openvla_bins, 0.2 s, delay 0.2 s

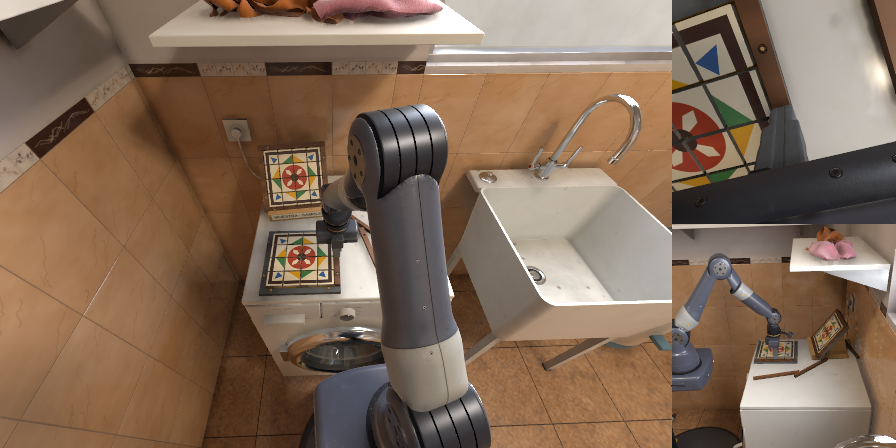R 2 84 818, 0 67 75, 100 -3 2, 0. Base. Camera 711, 0 -66 -75

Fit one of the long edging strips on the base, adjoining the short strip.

137 97 153 128 101 97 79 128 128 128
